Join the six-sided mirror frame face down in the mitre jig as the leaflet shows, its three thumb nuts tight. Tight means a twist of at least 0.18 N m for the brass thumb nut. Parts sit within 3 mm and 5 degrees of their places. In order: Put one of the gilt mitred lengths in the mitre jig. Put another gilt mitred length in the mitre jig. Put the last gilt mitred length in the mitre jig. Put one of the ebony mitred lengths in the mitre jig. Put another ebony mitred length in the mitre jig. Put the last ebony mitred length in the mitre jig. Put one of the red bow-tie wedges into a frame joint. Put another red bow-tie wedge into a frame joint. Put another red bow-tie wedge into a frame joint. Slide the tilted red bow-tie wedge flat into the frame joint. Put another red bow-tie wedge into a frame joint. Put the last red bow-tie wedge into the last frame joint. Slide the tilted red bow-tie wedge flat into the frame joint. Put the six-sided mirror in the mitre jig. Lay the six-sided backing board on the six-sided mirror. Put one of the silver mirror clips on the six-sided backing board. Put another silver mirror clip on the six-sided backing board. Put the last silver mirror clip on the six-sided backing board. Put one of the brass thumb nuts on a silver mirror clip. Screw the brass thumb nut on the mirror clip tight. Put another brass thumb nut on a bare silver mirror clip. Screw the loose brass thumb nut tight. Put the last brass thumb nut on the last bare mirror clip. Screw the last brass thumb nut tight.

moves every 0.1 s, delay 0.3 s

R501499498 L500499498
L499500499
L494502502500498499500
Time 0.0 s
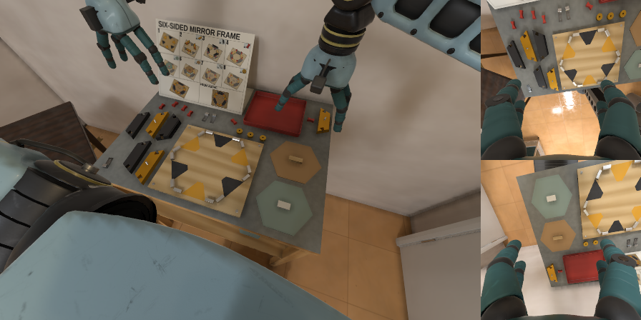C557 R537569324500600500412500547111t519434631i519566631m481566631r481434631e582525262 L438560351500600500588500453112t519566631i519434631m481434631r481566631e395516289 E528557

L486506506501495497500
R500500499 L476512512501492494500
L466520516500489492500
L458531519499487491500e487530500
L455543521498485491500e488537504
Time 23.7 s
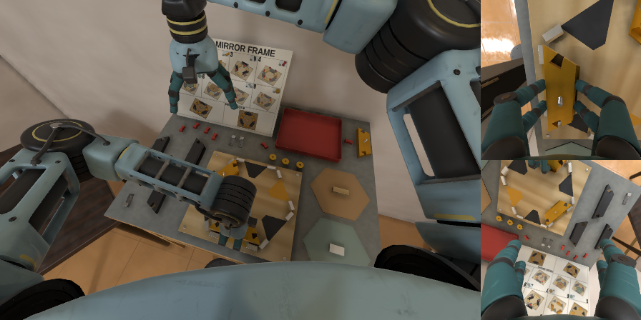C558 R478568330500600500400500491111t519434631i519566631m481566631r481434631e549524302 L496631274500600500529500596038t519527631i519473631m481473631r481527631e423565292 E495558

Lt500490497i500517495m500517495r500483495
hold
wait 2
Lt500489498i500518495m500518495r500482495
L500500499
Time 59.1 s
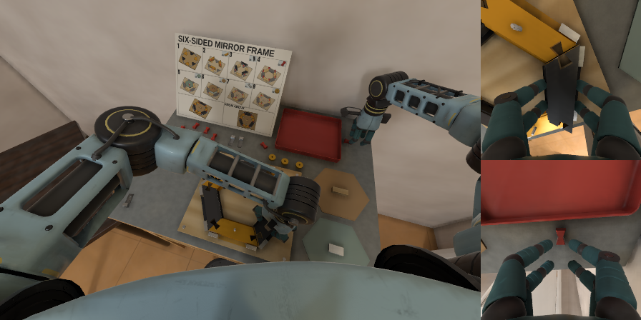C558 R609635356513599495534500594022t519481631i519519631m481519631r481481631e605554286 L520633279492599508568511428038t519527630i519473631m481473631r481527631e453561294 E495558

L499506498500500500500t500489497m500517495r500483495
L500504498
hold
hold
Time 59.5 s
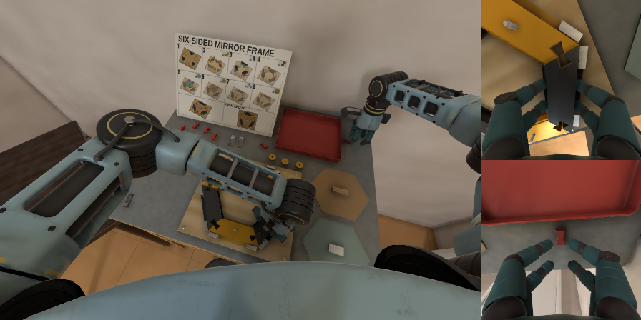C558 R609635356513599495534500594022t519481631i519519631m481519631r481481631e605554286 L520636279493599507568510427038t519526630i519472631m481473631r481526631e452562293 E495558

L499499499
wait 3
R498501499 L500500499t500491498i500516495m500515496r500485496
R498505499 Lt500496500i500507499m500506499r500494499
R498508499500501500500 Lt500501500i500499500m500499500r500501500
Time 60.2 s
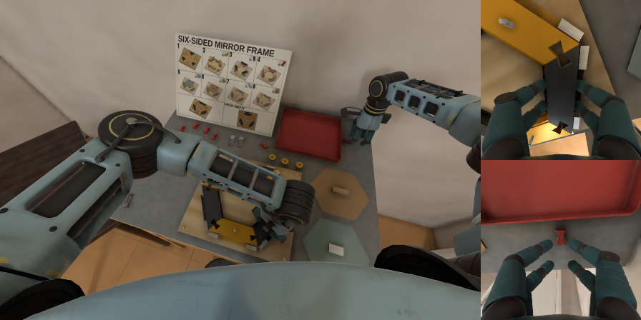C558 R609635356513599495534500594022t519481631i519519631m481519631r481481631e605554286 L520637279493599507568510427038t519526630i519472631m481472631r481526631e452562293 E495558

R499509499 Lt500503500i500497500m500497500r500503500
R499508499 Lt500505500i500496500m500496500r500505500
R500507498500500500500t500505500i500495500m500496500r500505500 L499499499t500507500i500494500m500494500r500508500
R499505499 L499496499t500507500r500509500
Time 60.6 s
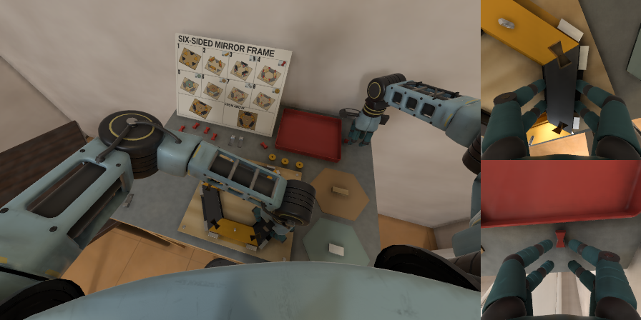C558 R608637356513599495535500594022t519481631i519519631m481519631r481481631e604555286 L520637279493599507568510427041t519527631i519471631m481471631r481527631e453562293 E495558

R499503499i500495500m500496500 L499492499t500506500i500497500m500497500
Rt500505500i500495500m500496500r500505500 L499483499t500502500r500502500
R499500498t500505500i500495500m500496500r500505500 L499476499t500494500i500506500m500506500r500494500
Rt500505500i500495500m500496500r500505500 L499472499t500488500i500512500m500512500r500488500
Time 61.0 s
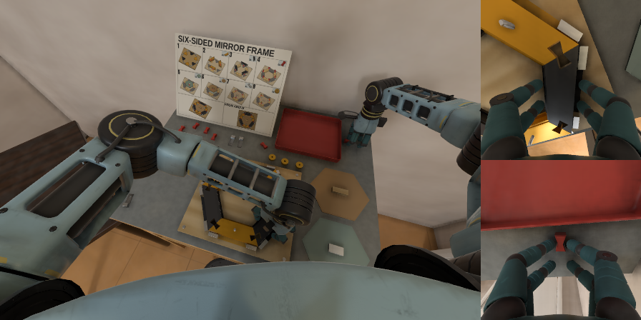C558 R608640356513599495535500594014t519485631i519515631m481516631r481485631e603557287 L520637279493599507568510427053t519534631i519465631m481465631r481535631e452562293 E495558

R499498498t500505500i500495500m500496500r500505500 L499473499t500488500i500512500m500512500r500488500
R499487498t500499500i500500499m500496500r500505500 L499481499t500489500i500512500m500512500r500488500
R498474498i500500499m500496500r500505500 Lt500498500i500504499m500504499r500497500
R492461495500501500500m500496500r500504500 Lt500494499i500511497m500510497r500490498
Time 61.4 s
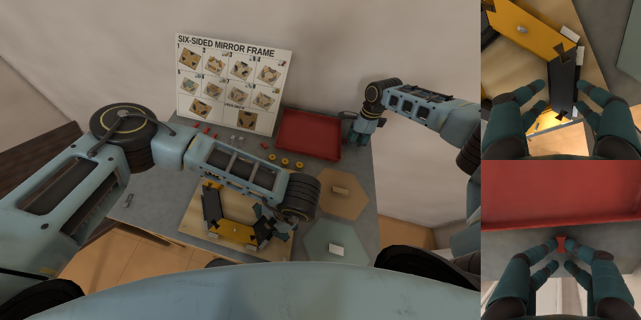C558 R608640356513599495535500594007t519489631i519512631m481512631r481490631e603557287 L520629279493599508568510427041t519528631i519471631m481472631r481529631e452559294 E495558

R483457491500503500500m500496500 Lt500499500i500503499m500502500r500499500
R467466483500505500500t500502499i500499499m500499499 Lt500494499i500510498m500509498r500491498
R452479475500508500500t500507498i500491497m500492496r500509496e509489492 Lt500499501i500498501m500499501r500500501
R442491470499509500500t500512495i500483493m500484492r500517491e505493495 Lt500497499i500505499m500505499r500494499
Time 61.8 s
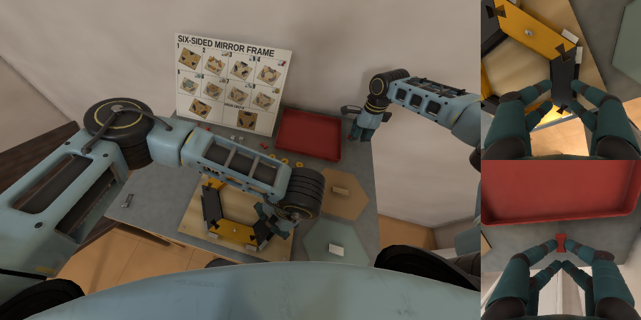C558 R607631355513599495536500593008t519488631i519513631m481508631r481494631e605554285 L520625279493599507568510427023t519521630i519481630m481481630r481520630e451557294 E495558

R437497467499510501500t500514494i500479490m500480489r500521488e502497498 Lt500501501i500496502m500496502r500502502
R435499467499511501500e499500501 Lr500502501
R435499466499511501500e496500505
R435499466499511501500e492499510
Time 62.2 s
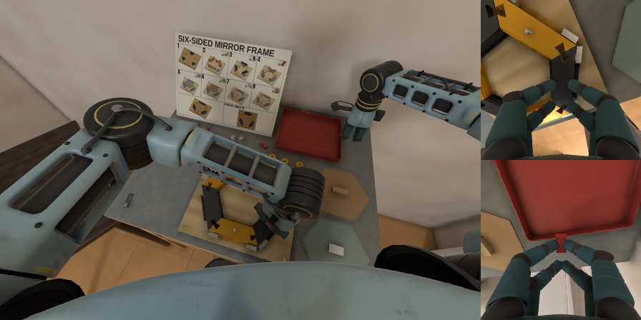C558 R591624348513599495543499590004t519491630i519511630m481507630r481496631e610550281 L520625279493599507568510427017t519518630i519485630m481485630r481516630e451557295 E495558

R435499466499511501500
R435499467499510500500 Li500499500
R435499467499510500500
R435500466499511501500
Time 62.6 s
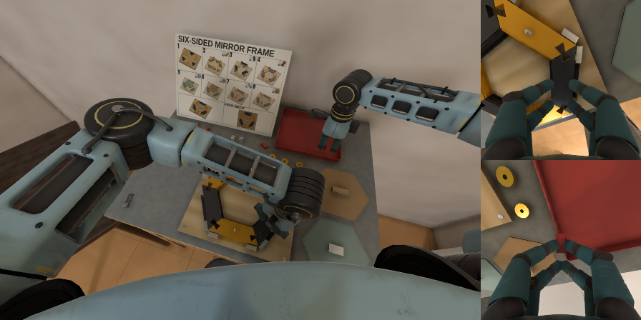C558 R570624337512599493554499584003t519491630i519510630m481507630r481496631e609549282 L520625279493599507568510427021t519519631i519482631m481481631r481519631e451557295 E495558

R435500466500511501500
R436501467500511501500
R439503469499510500500e468505524
R454510476499507500500e472507519
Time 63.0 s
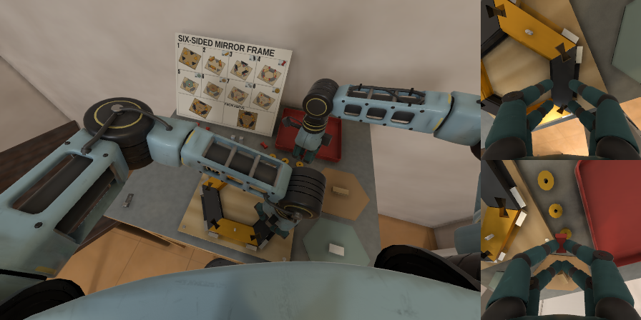C558 R548624326511599491564500577003t519491630i519510630m481507630r481496631e604550288 L520625279493599507568510427022t519519631i519481631m481481631r481519631e451557295 E495558

R472517485e480509512
R487516492500502501500e490509505
R494510496e496504502
hold
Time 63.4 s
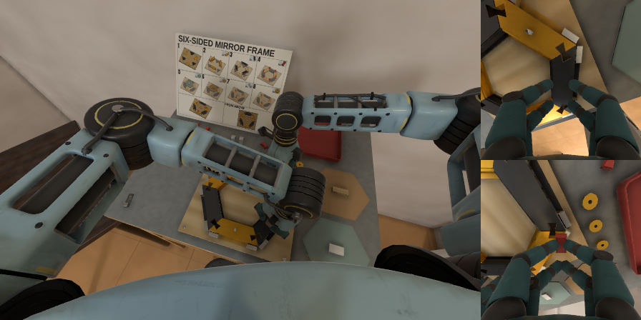C558 R530626317510599490572500570003t519491630i519510630m481507630r481496631e594552295 L520625279493599507568510427022t519519631i519481631m481481631r481519631e452557295 E495558

R498502499
L499499499
R499500499
hold
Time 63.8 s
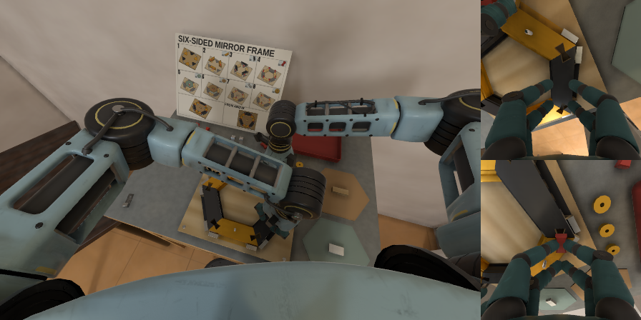C558 R527630316509599490573500569003t519491630i519510630m481507630r481496631e591554297 L520625279493599507568510427022t519519631i519481631m481481631r481519631e452557295 E495558

hold
hold
hold
hold
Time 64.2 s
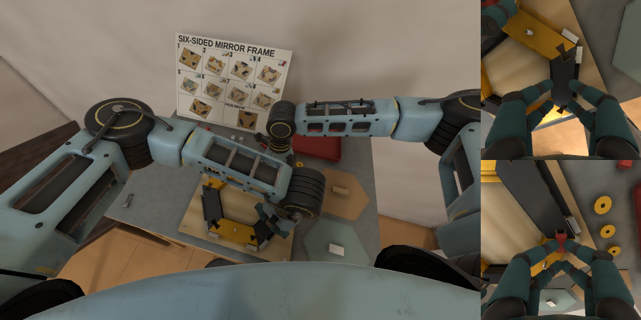C558 R527630316509599490573500569003t519491630i519510630m481507630r481496631e591554297 L520625279493599507568510427022t519519631i519481631m481481631r481519631e452557295 E495558

R499502499
R498503499500500501500
R498504499
hold
R499501499
R499501499
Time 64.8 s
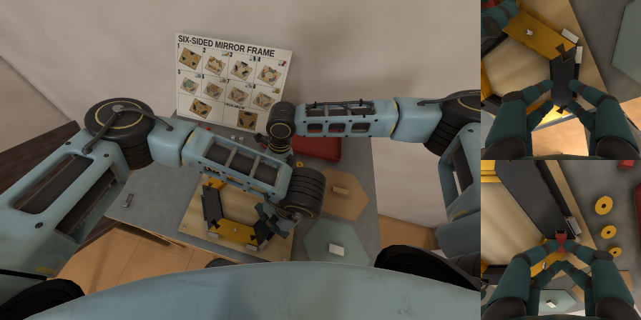C558 R527631316509599490573501569003t519491630i519510630m481507630r481496631e591554297 L520625279493599507568510427022t519519631i519481631m481481631r481519631e452557295 E495558

hold
hold
hold
Rt500509496i500485493m500485493r500515492
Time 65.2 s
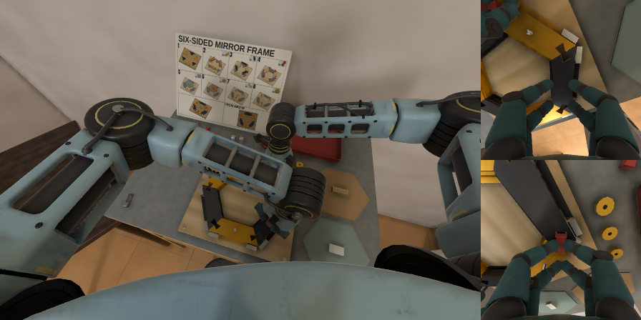C558 R527632316508599490573501569003t519491630i519510630m481507630r481496631e591555297 L520625279493599507568510427022t519519631i519481631m481481631r481519631e452557295 E495558

Rt500503499i500495498m500495498r500505498
Rt500499500i500501500m500501500r500499500
Rt500497500i500503500m500503500r500497500
Rt500495500i500505500m500505500r500495500
Rt500494500i500506500m500506500r500490500
Rt500496500i500504500m500506500
Ri500501500
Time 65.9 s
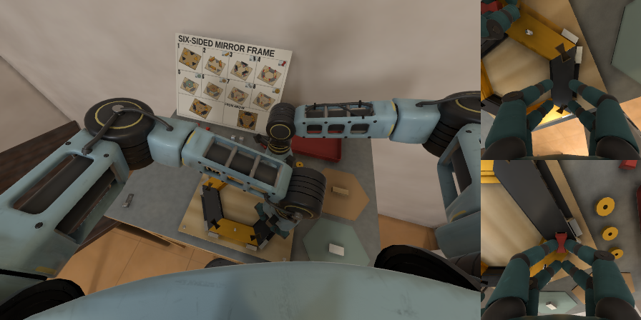C558 R527632316508599490573501569008t519488631i519513631m481509631r481494631e591555297 L520625279493599507568510427022t519519631i519481631m481481631r481519631e452557295 E495558

hold
R499498499
hold
hold
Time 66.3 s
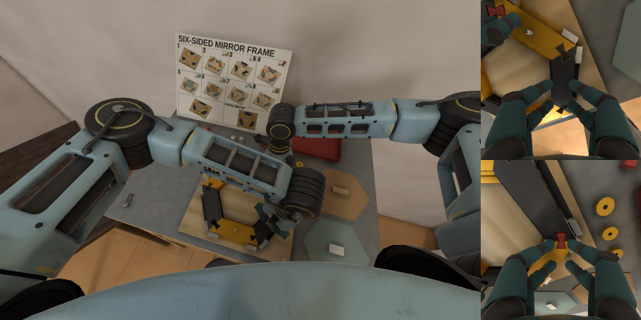C558 R527632316508599490573501569017t519484631i519517631m481515631r481485631e591555297 L520625279493599507568510427022t519519631i519481631m481481631r481519631e452557295 E495558

hold
R500497499
R500493499500499500500
R501485502500493501500
R503479505499485502500t500497501i500503501m500504501r500497500 L497500500
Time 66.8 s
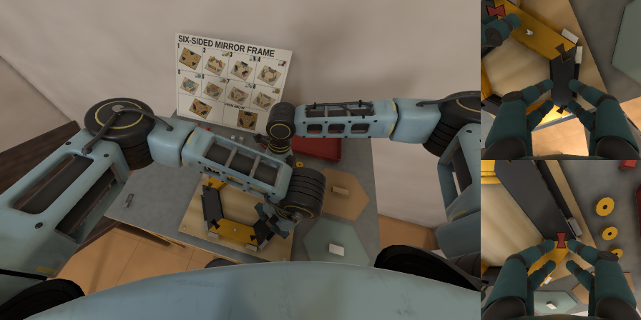C558 R527632316508599490573501569016t519484631i519516631m481516631r481484631e591555297 L520625279493599507568510427022t519519631i519481631m481481631r481519631e452557295 E495558

R507481512499470504500 L487499506499497499500
R510488517499457506500m500503500 L475499514499494499500
R512494521499448506500t500499500i500501500e505495497 L461499523498490498500
R513497523499444506500e505495497 L450500529498487498500
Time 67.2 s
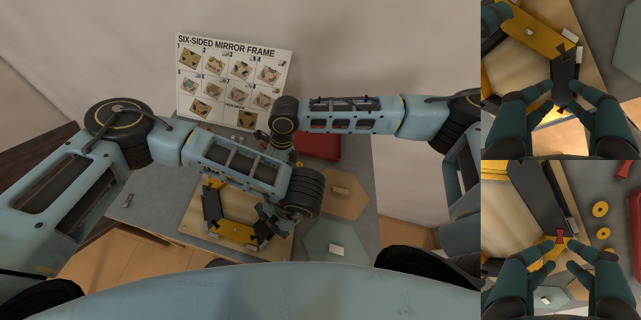C558 R528627317508599490565503576018t519483631i519517631m481517631r481483631e592553296 L520625279493599507568510427022t519519631i519481631m481481631r481519631e452557295 E495558

R513498523499442506500e505496497 L443499533498485498500
R514499523500442506500e506498496 L441499534497485499500
R514499522501442505500e503499498 L441499535497485499500
R515499522501442505500e503498498 L440499535497485500500
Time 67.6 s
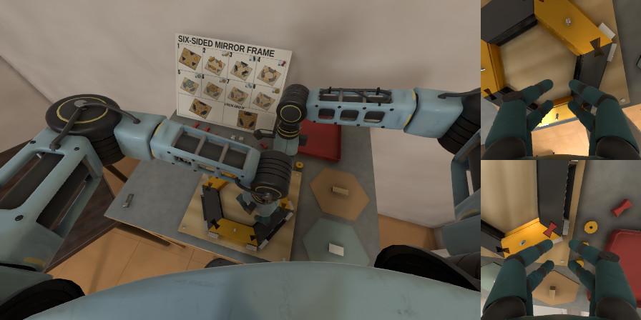C558 R532625325505600493510507599022t519481631i519519631m481519631r481481631e595551295 L507625288495600504576507436022t519519631i519481631m481481631r481519631e438556296 E495558

R514499522501442504500 L440499535497485500500
R514499523501442504500 L440499535497485499500
R514499523502443503500 L440499536497485499500
R513499522502445503500 L440499535498485500500
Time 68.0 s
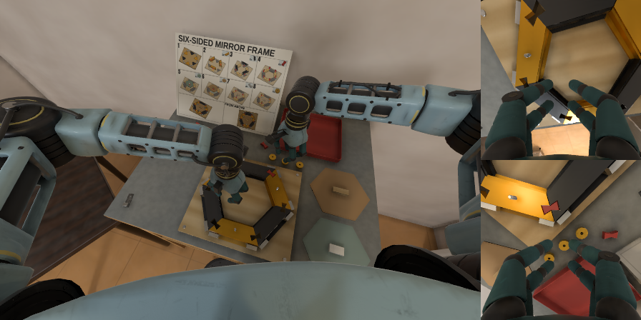C558 R537624333503600495444505583022t519481631i519519631m481519631r481481631e597550293 L487625300496600500587503450022t519519631i519481631m481481631r481519631e417554293 E495558

R511499518503454502500 L441499535498485500500
R509499513502465501500e499498501 L441499535497485500500
R506499507502479500500 L441499535497485500500
R502499503501489500500 L440499535497485501500
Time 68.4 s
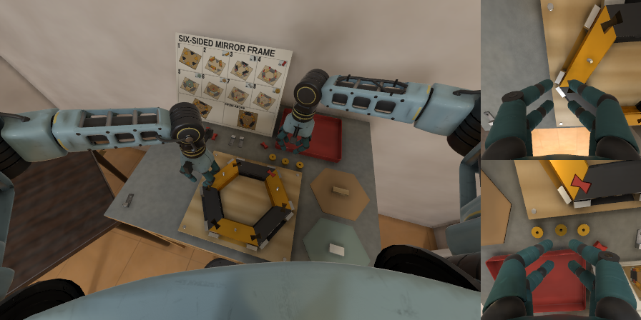C558 R542624341501600498405501531022t519481631i519519631m481519631r481481631e598551293 L467625312498600496594501466022t519519631i519481631m481481631r481519631e401553285 E495558

R500499500 L440499535497485501500
L441499535497485501500
L442499534497485501500
L444499533497486501500
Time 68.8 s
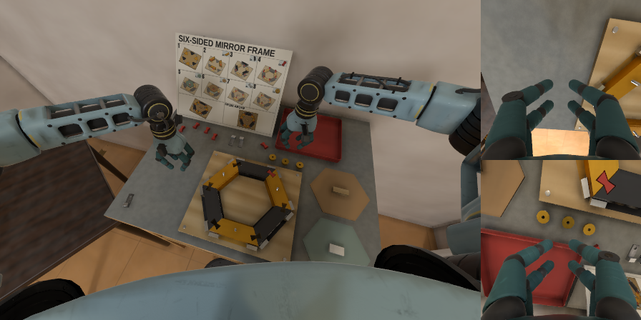C558 R544624344500600500400500506022t519481631i519519631m481519631r481481631e598550293 L447625325499600491599499484022t519519631i519481631m481481631r481519631e393552279 E495558

L453499528498488501500
L464499521499491501500
L478499512500494501500
hold
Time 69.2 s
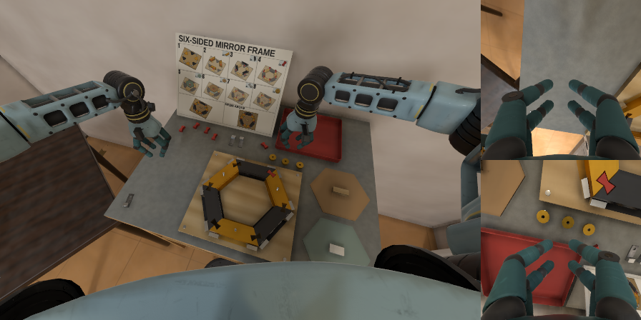C558 R544624344500600500400500506022t519481631i519519631m481519631r481481631e598550293 L427624337501599487600499501022t519519631i519481631m481481631r481519631e392553277 E495558

hold
hold
hold
hold
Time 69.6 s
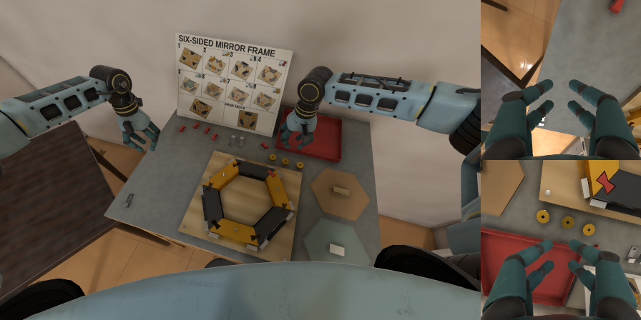C558 R544624343500600500400500506022t519481631i519519631m481519631r481481631e598550292 L420624341502599486600499508022t519519631i519481631m481481631r481519631e393553278 E495558

hold
R501500499 L501499499
hold
L501499499
R501500499
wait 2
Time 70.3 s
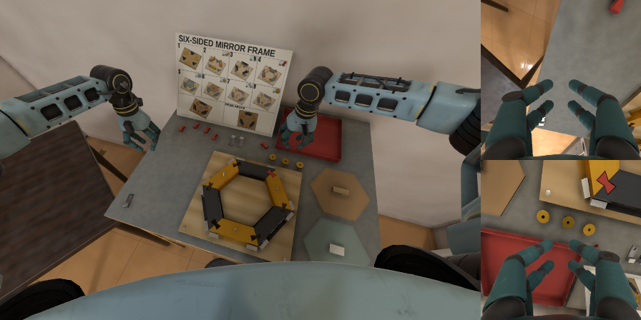C558 R544624343500600500400500506022t519481631i519519631m481519631r481481631e598550292 L420624341501599486600500508022t519519631i519481631m481481631r481519631e393553278 E495558

B500503496
B501510484
B503521468
B505531453
B506539442
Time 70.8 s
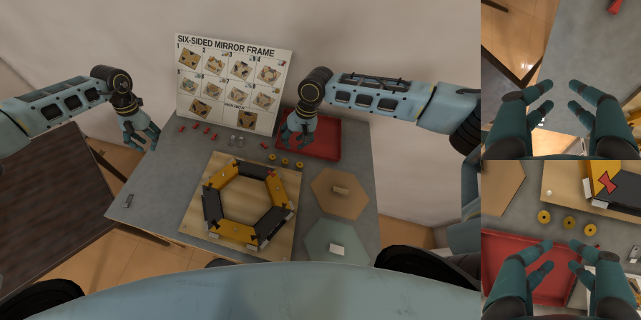C558 R544624343500600500400500506022t519481631i519519631m481519631r481481631e598550293 L420624341501599486600500508022t519519631i519481631m481481631r481519631e392553277 E495558

B506544435
B507545432
L501499499 B507543434
B506538442
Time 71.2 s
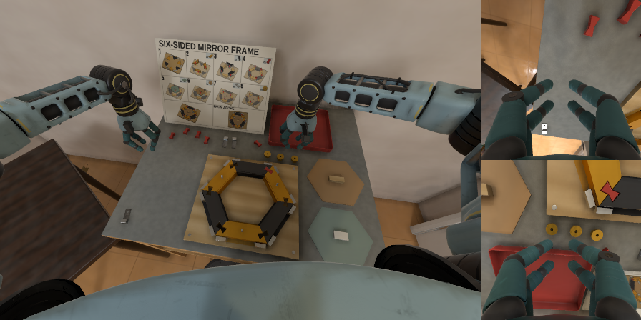C558 R544624344500600500400500506022t519481631i519519631m481519631r481481631e598550295 L420624341501599486600500508022t519519631i519481631m481481631r481519631e394553276 E495558

B504531453
B503522467
B502511483
hold
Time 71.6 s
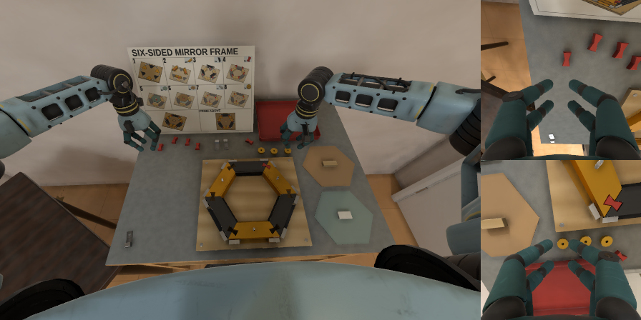C558 R545624344500600500400500506022t519481631i519519631m481519631r481481631e600550294 L420624341501599486600500508022t519519631i519481631m481481631r481519631e394553276 E495558

hold
hold
hold
hold
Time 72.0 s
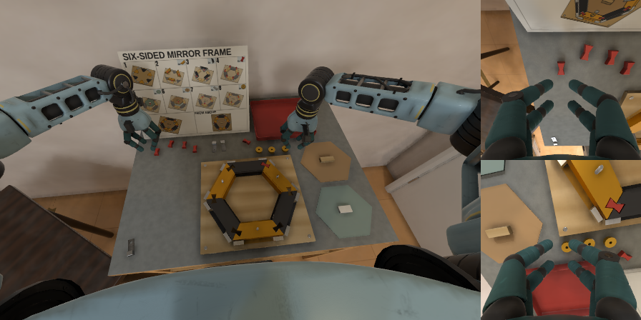C558 R545624343500600500400500506022t519481631i519519631m481519631r481481631e599550292 L420624341501599486600500508022t519519631i519481631m481481631r481519631e394553278 E495558

hold
hold
hold
hold
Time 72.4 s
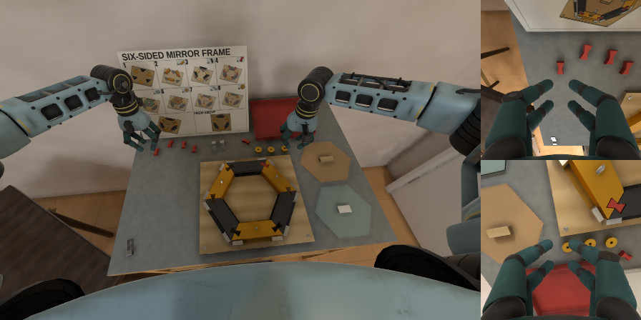C558 R544624344500600500400500506022t519481631i519519631m481519631r481481631e599550292 L420624341501599486600500508022t519519631i519481631m481481631r481519631e393553278 E495558

hold
hold
L500511498
L500522498
L500527498
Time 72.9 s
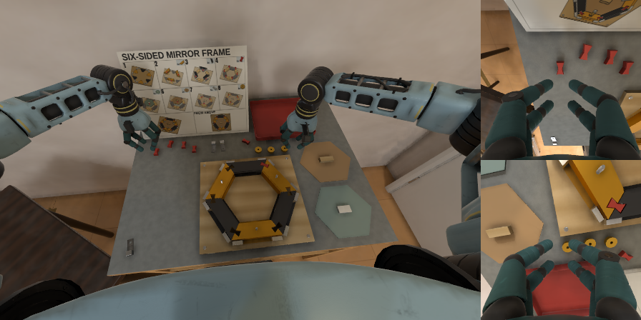C558 R544624344500600500400500506022t519481631i519519631m481519631r481481631e598550292 L420624341501599486600500508022t519519631i519481631m481481631r481519631e393553278 E495558

L499525498
L499518498
L499511498
hold
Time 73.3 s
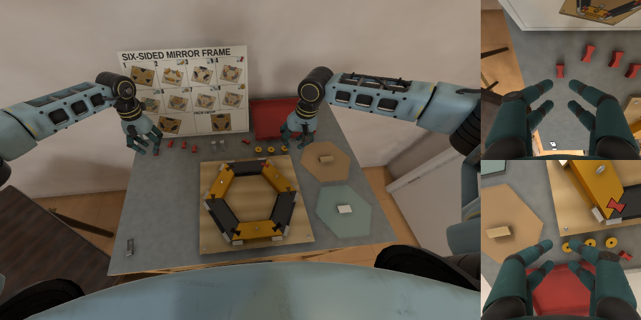C558 R544624344500600500400500506022t519481631i519519631m481519631r481481631e599550292 L420630341501599486600500508022t519519631i519481631m481481631r481519631e394555279 E495558

hold
L501500499
hold
hold
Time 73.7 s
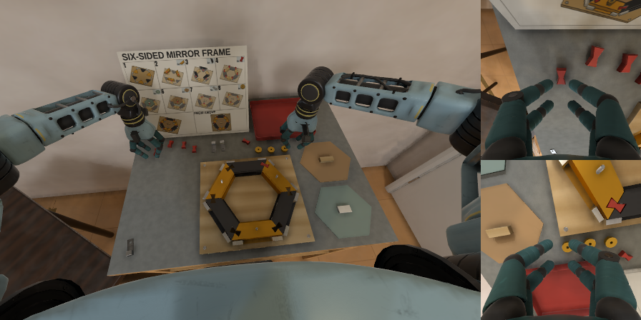C558 R544624343500600500400500506022t519481631i519519631m481519631r481481631e599550292 L420635341501599486600500508022t519519631i519481631m481481631r481519631e395558279 E495558

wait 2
L500502499
L500505499500499500500
L500508499
L500510499
L500509499
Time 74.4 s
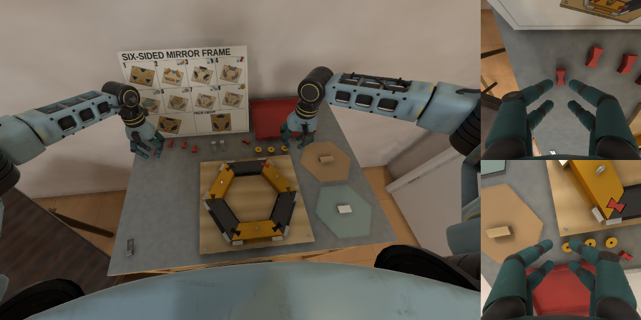C558 R544624344500600500400500506022t519481631i519519631m481519631r481481631e599550292 L420636341501599486600500508022t519519631i519481631m481481631r481519631e395558279 E495558

L500507499t500495500i500505500m500506500r500495500
L500505499
L500504499t500495500i500505500m500506500r500495500
Lt500495500i500506500m500506500r500495500
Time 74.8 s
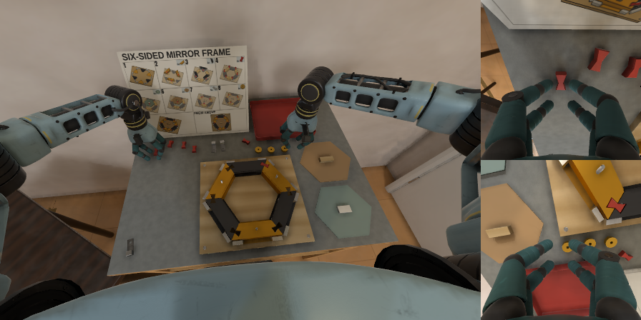C558 R544624343500600500400500506022t519481631i519519631m481519631r481481631e599550292 L420639341501599486600500509022t519519631i519481631m481481631r481519631e396559279 E495558

Lt500495500i500505500m500506500r500495500
Lt500495500i500505500m500506500r500495500
L501499499t500495500i500506500m500506500r500495500
L501488499t500500499i500501500m500505500r500495500
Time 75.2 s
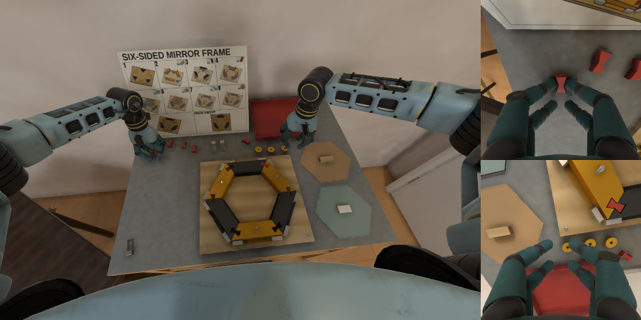C558 R544624344500600500400500506022t519481631i519519631m481519631r481481631e598550293 L420640341501599486600500509010t519512631i519486631m481488631r481513631e396560280 E495558

L501476498t500501499i500501499r500495500
L505463494t500495498i500508497m500505498r500496498
L512458488t500489496i500515493m500513493r500489494
L526466477t500484493i500522489m500520488r500482489
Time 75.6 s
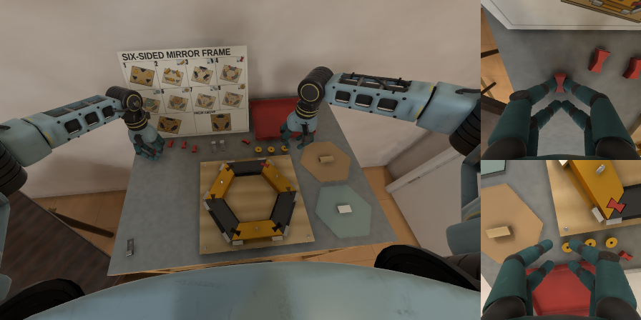C558 R544624344500600500400500506022t519481631i519519631m481519631r481481631e598550292 L420638341501599486600500509007t519510631i519487632m481494632r481508631e396559279 E495558

L539479466t500485493i500523488m500520488r500481489
L548490459
L552496455
L554499454
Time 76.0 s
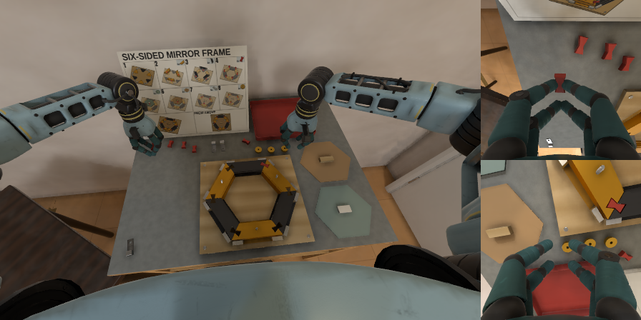C558 R544624344500600500400500506022t519481631i519519631m481519631r481481631e599550292 L425626337501599487600500509003t519508631i519489631m481496631r481506630e392554277 E495558

L554500453e505500505
L554500454499499499500e509500509
L554499454
L554500454
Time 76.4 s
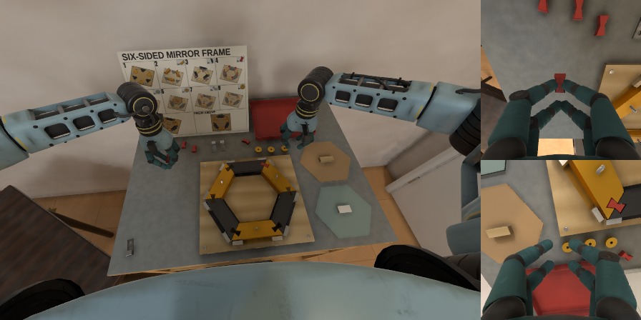C558 R544624344500600500400500506022t519481631i519519631m481519631r481481631e598550292 L443625322501599487600500509003t519508630i519489631m481496631r481506630e390554275 E495558

L554500453
L554501454
L550504456
L537511467
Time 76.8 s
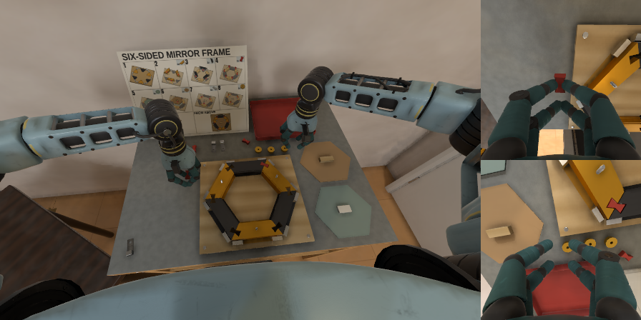C558 R544624344500600500400500506022t519481631i519519631m481519631r481481631e598550293 L461625307501599487600500510003t519508630i519489631m481496631r481506630e393554278 E495558

L522517480
L510515490
L504510495
hold
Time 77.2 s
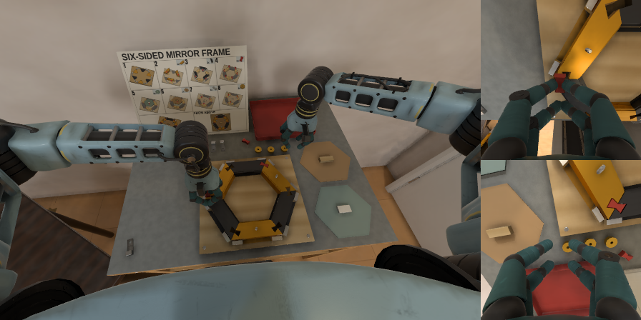C558 R544624344500600500400500506022t519481631i519519631m481519631r481481631e598550293 L476627294501599486600500510003t519508630i519489631m481496631r481506630e401557284 E495558

L500502498
hold
hold
hold
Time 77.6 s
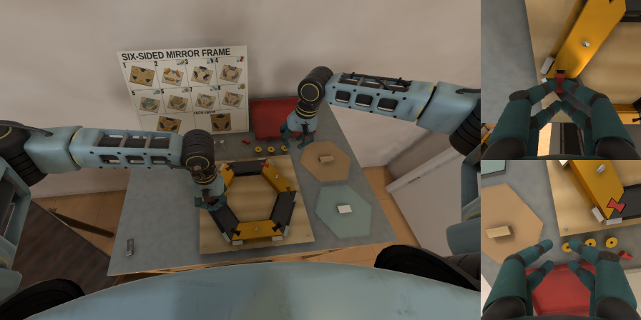C558 R544624344500600500400500506022t519481631i519519631m481519631r481481631e598550293 L478630292502599486600500510003t519508630i519489631m481496631r481506630e404559285 E495558

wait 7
L499500499
hold
hold
L500501500500500503500
L501502501500500506500
L501502501
L501502500
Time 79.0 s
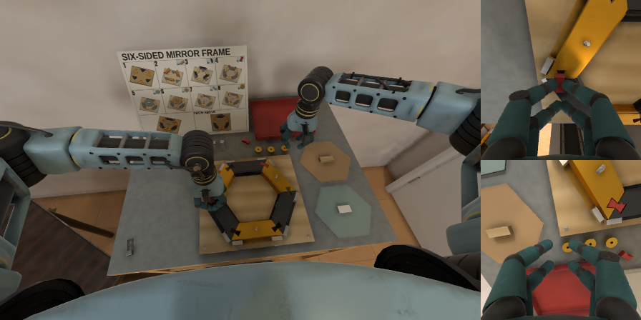C558 R544624344500600500400500506022t519481631i519519631m481519631r481481631e598550293 L478631292502599486600500510003t519508630i519489631m481496631r481506630e403559285 E495558

L500502499
hold
hold
hold
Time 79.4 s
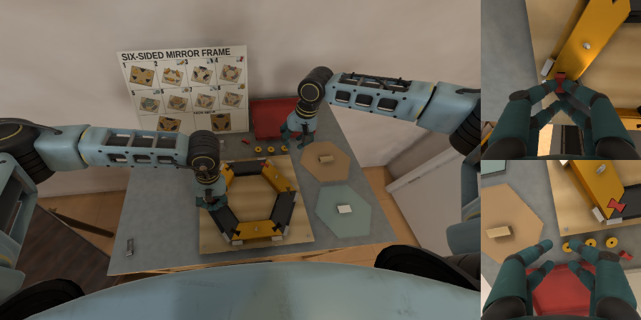C558 R544624344500600500400500506022t519481631i519519631m481519631r481481631e598550292 L478631293497599486599505510003t519508630i519489631m481496631r481506630e406559287 E495558

Lt500490496i500518492m500515492r500486493
Lt500497499i500506498m500505498r500495498
Lt500501500i500499500m500499500r500501500
Lt500503500i500497500m500497500r500503500
